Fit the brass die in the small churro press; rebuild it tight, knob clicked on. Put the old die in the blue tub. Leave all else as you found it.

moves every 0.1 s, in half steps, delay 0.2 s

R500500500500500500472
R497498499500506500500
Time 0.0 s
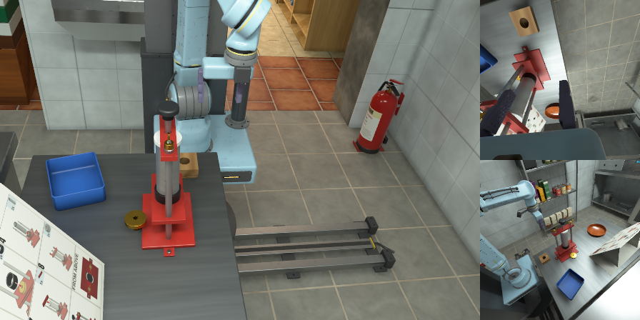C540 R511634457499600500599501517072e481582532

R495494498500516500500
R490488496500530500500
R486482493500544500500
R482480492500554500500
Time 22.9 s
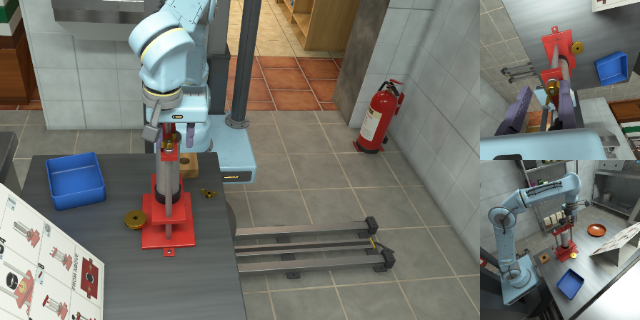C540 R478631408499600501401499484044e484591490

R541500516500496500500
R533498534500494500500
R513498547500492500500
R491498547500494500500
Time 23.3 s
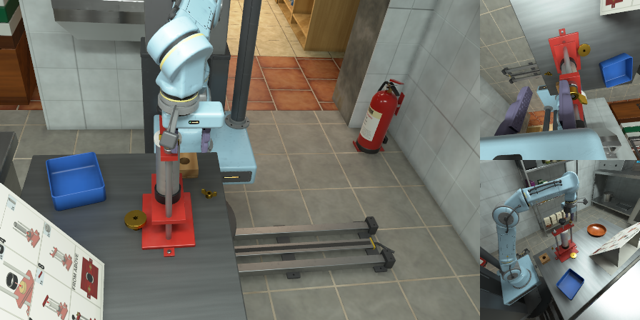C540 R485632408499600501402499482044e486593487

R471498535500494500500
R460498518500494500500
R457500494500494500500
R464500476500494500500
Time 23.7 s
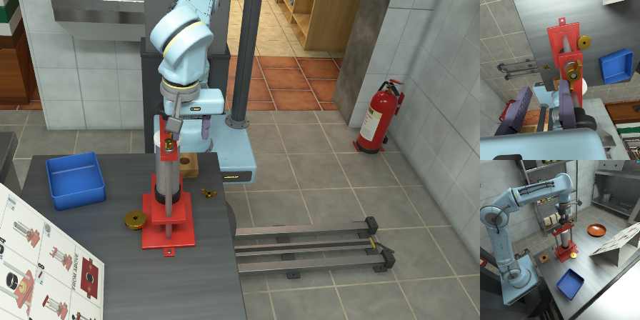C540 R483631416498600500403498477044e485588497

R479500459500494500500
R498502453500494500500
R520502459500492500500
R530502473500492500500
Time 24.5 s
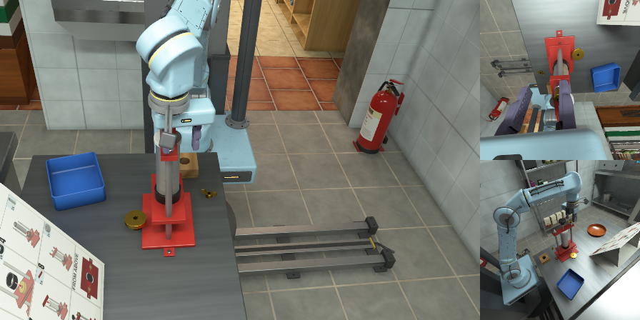C540 R480631406499600500405499467044e485593486

hold
R500500504
R500502500
hold
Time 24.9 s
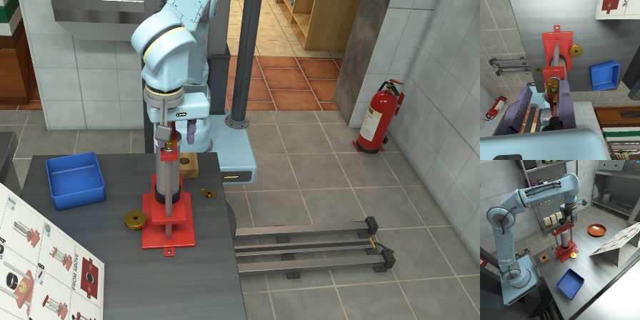C540 R478632410499600500406499466044e484591491

R500500500500500500460
R500500500500500500460
R500500500500500500460
R500500500500500500467
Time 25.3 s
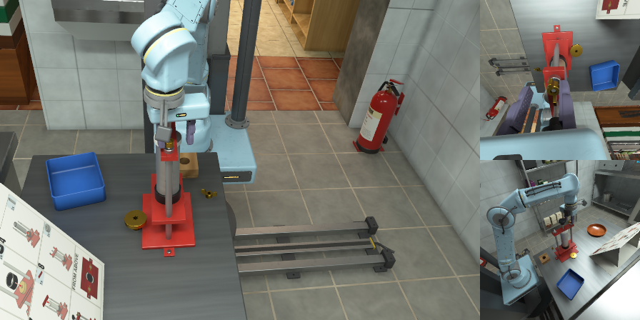C540 R478632410499600500406499466038e484591491

hold
hold
hold
hold
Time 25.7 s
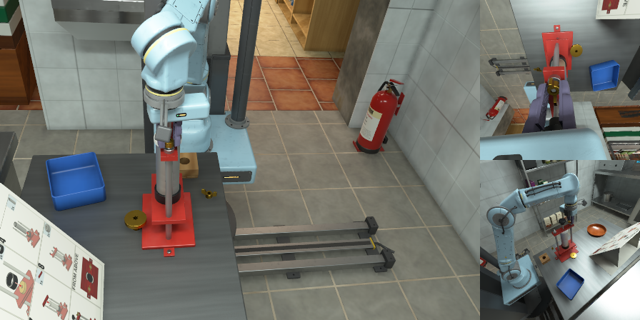C540 R478632410499600500406499466017e484591491

hold
hold
R501498497500458500500
R504496494500416500500
R506496493500400500500
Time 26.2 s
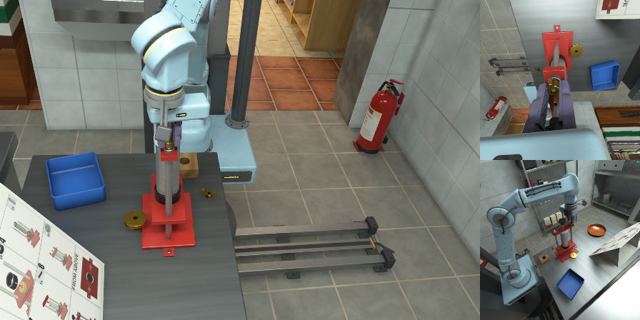C540 R478632410499600500407499463016e484591491

R507496495500404500500
R504496498500436500500
R502498499
R502500499502496499500
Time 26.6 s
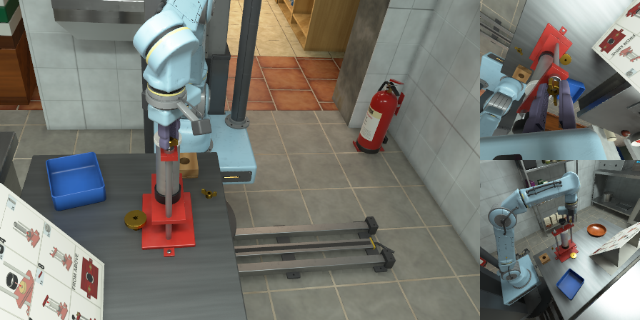C540 R479631409499600500448499414016e482591490

hold
hold
R500486500
R500474500
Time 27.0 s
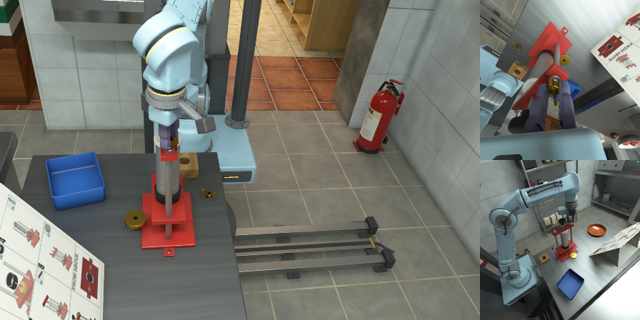C540 R479631409499600501457500410016e482592489

R500468500
R503472501
R515484500
R537498500
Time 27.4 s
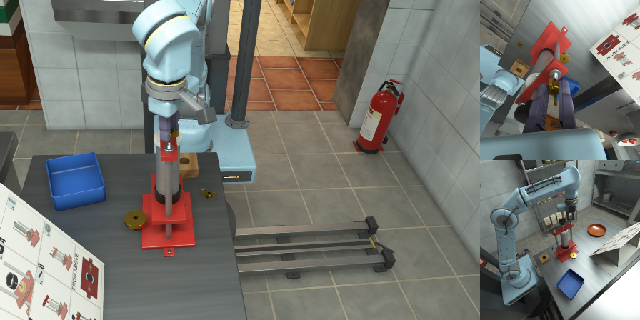C540 R479625409500600500457500410016e482592488

R565508502
R588514503
R596534502
R590560502
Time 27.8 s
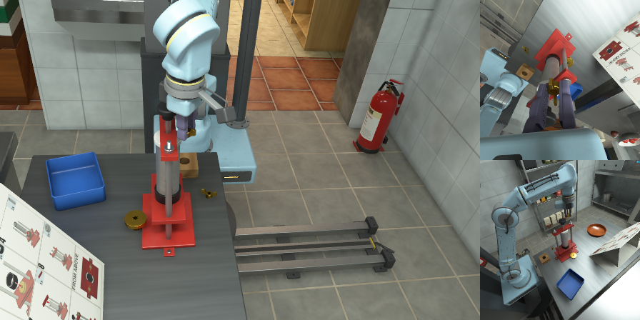C540 R487625409500600501457500410016e485592488

R559588502e511498506
R530606501
R508616499
R503618501
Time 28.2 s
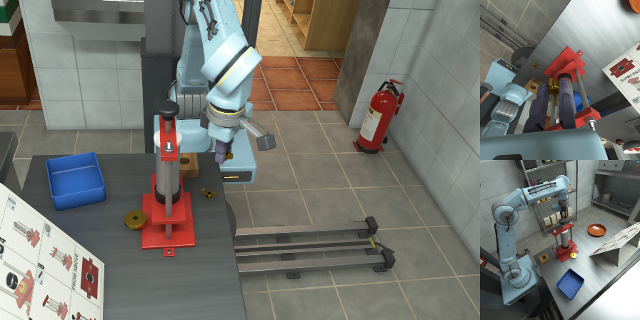C540 R505640409499600500457500410016e490592489

R498616501
R497616499
R500616500
R500614500
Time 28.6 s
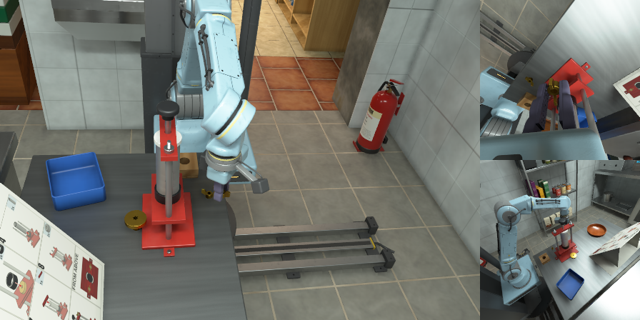C540 R506666409499600500457500410016e491593487

R500610500
R500600500
R500574500e500520468
R500550500
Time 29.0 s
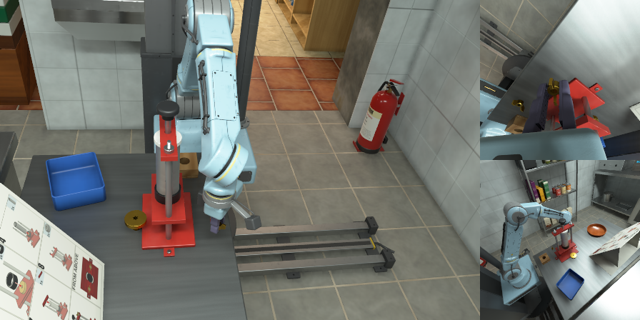C540 R506691409500600501457500410016e493598479

R498532501
R501524502
R500512500
hold
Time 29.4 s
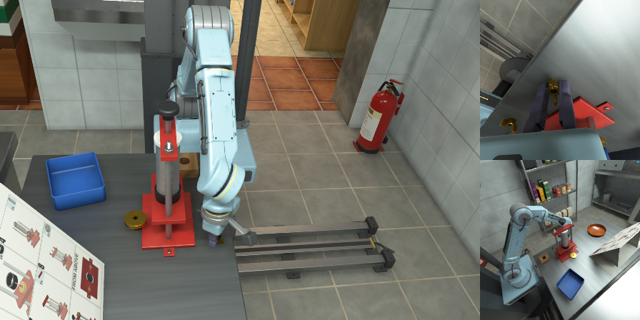C540 R506701409500600500457500410016e493601474

hold
R500502500500500500513
hold
R500500500
hold
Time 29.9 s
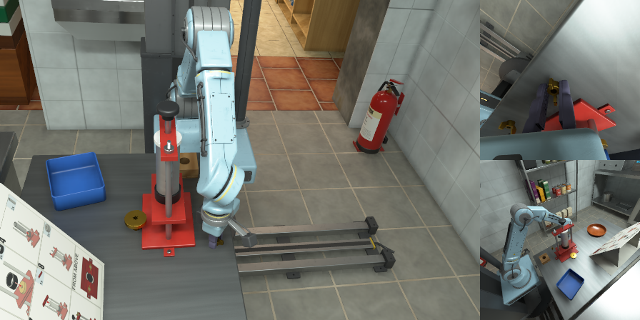C540 R506702409500600500457500410019e493602473

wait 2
R498500496500500500532
R497496493
R498482494
R497464499499498503500
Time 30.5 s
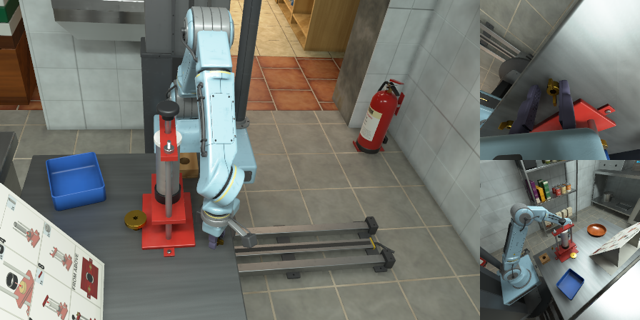C540 R506702409500600500457500410032e493602473

R495442509502492514500
R493428514505486528500
R488426518506480541500
R483432522508476551500
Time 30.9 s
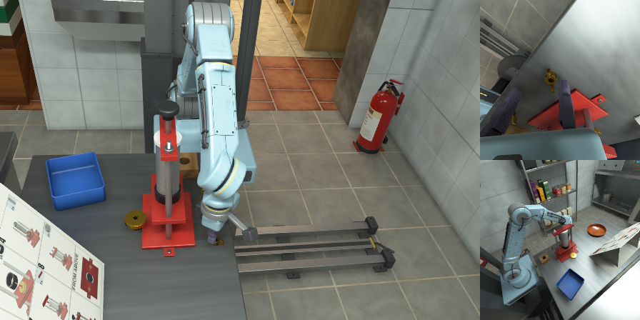C540 R505695409495600501460499408062e494600476

R482430525507474555500
R484430524507472555500
R483430522507472555500
R485430521508474557500
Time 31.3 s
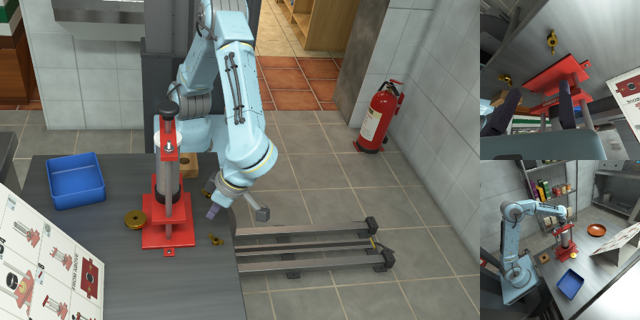C540 R502679413462592501478492403062e501597484

R485428521508474557500
R482428520507474555500
R470430517505476550500
R458436508505482539500
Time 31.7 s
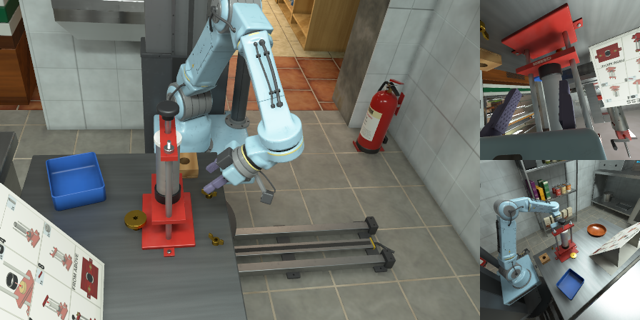C540 R499664418429570495502494400062e508595491

R455456501503490524500
R462474496
R477490496500498504500
hold
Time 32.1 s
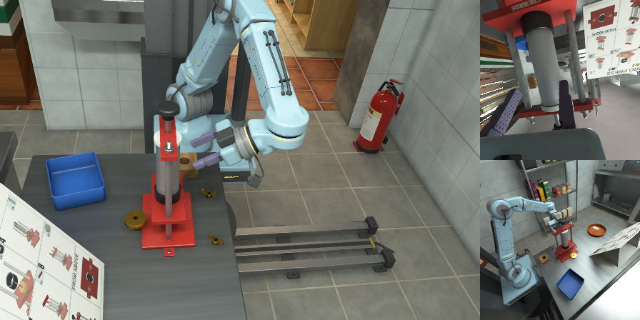C540 R491651420414548486516500401062e508592497

hold
hold
R487498499
R471498497500502500500
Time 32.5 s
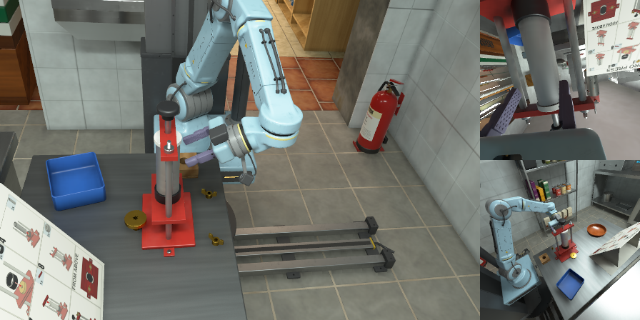C540 R488649420413546485517501401062e507592497

R457498494
R452498494
R458498498
R472498501
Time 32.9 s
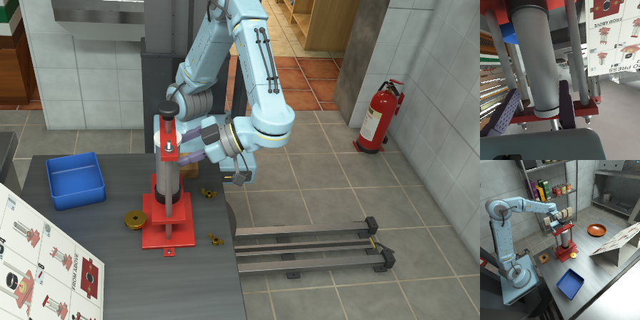C540 R482649419413546486516501401062e505591497

R487500501
hold
hold
R500500500500500500460
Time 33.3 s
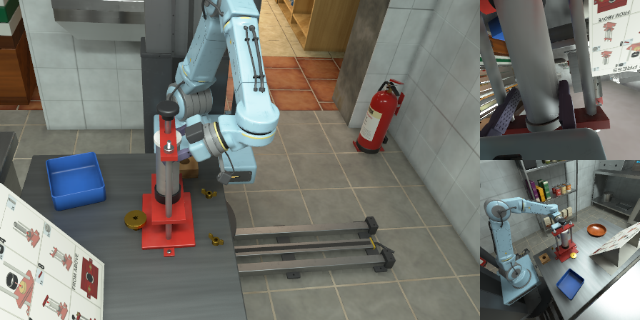C540 R476649419413547486516501401062e502590498

R500500500500500500460
R500500500500500500460
R500500500500500500460
R500500500500500500490
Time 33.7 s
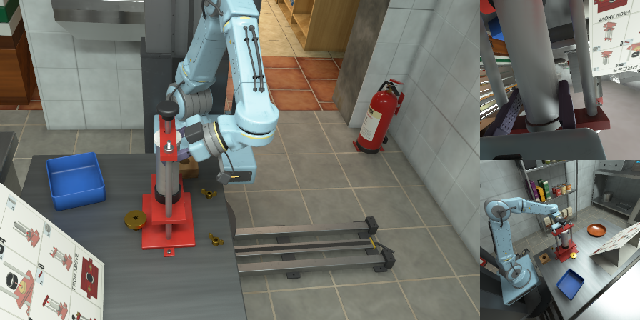C540 R476649419413547486516500401055e502590498

R500500500500500500490
R500500500500500500490
hold
hold
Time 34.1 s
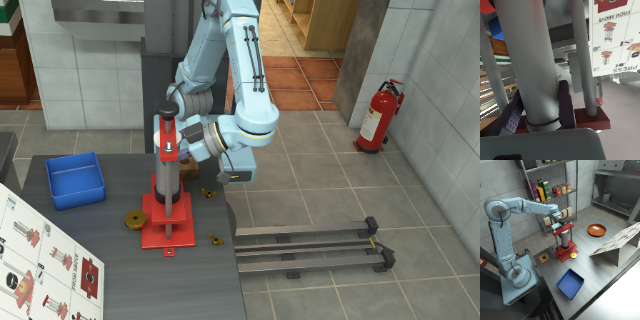C540 R476649419413546486516501401049e502590498

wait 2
R500488500
R500476500
R498466501
R500462500
R501466502
R501470502
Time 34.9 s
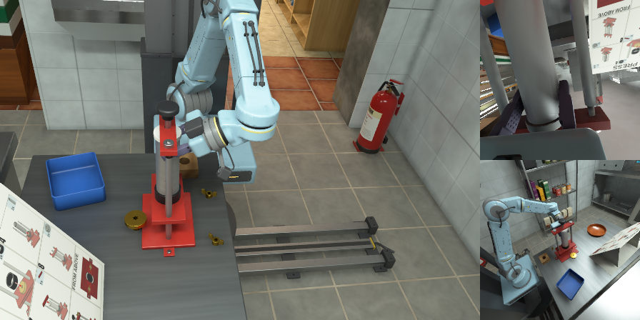C540 R476645419413547486516500401049e501590499

R500466500
R500458500
R500446500
R500440500
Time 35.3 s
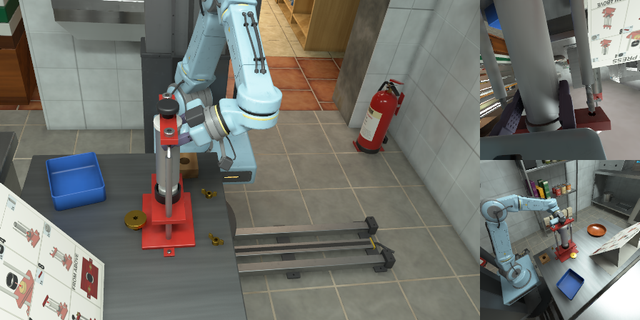C540 R476638419413547486516500401049e500589501

R500448500
R500464500
R500482500
hold
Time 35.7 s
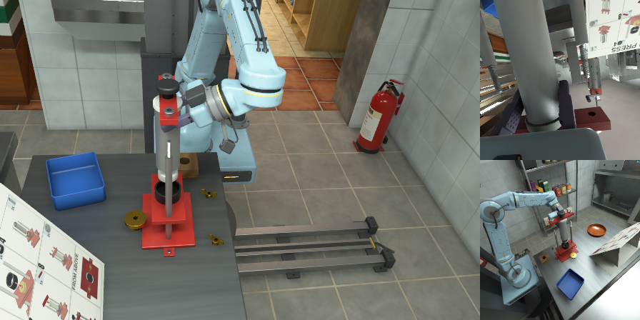C540 R476627419413547486516500401049e499588504

hold
hold
R515498500
R532500500
R556504499
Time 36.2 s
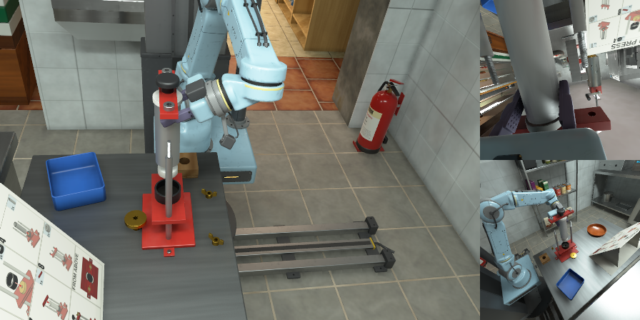C540 R476625419413547486516500401049e499588504

R570508497
R579512487
R574516474503500501500
R555520450
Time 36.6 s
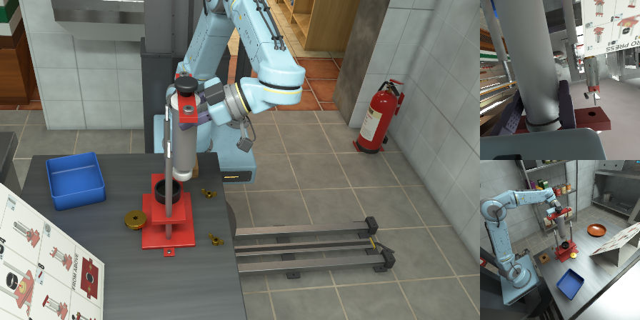C540 R487626418413546486516500401049e504589502

R535526426
R517528413
R511528409
R508528408
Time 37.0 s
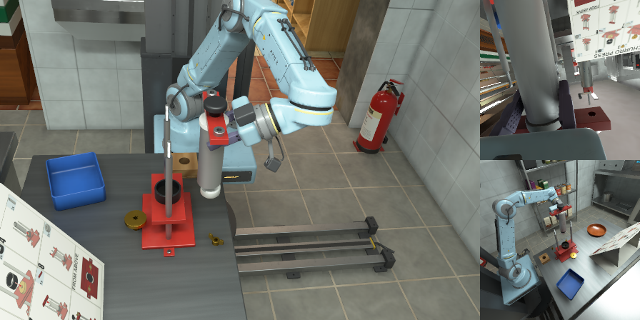C540 R499630408412546486516501401049e514597491

R506528409
R504530414
R500538420
R491552435
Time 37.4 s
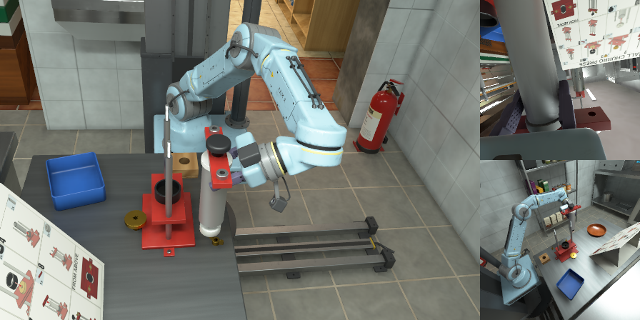C540 R501636391412546487516501401049e520611473

R482562451
R477566470e482524473
R477568481
R484560492
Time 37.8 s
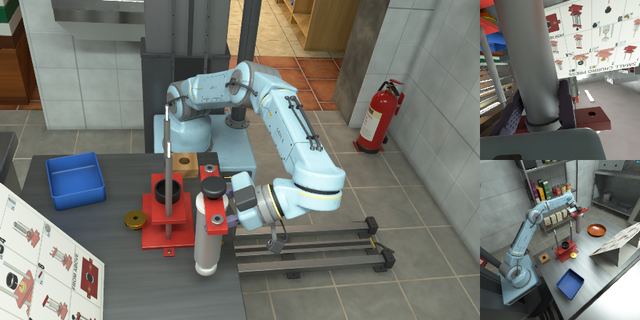C540 R500649374412546486516501401049e521626459

R495548498
R499542503
R499540503
R500534500
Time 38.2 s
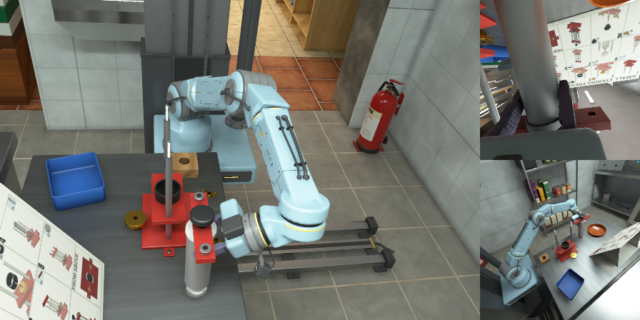C540 R497662371412546486516501401049e519628456

R500530500
R499526503
R501518502
R501508502
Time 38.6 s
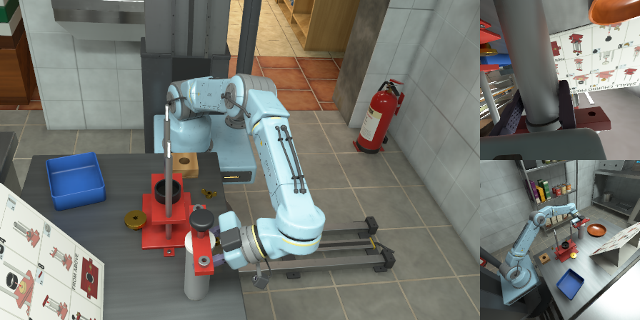C540 R497670371412546486516501401049e519630455

R500502500
hold
hold
R500504500500500500519
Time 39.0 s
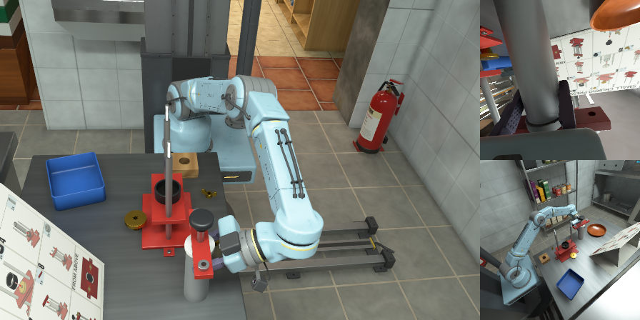C540 R497673371412546486516501401049e519630455

hold
R500502500
hold
R500498500
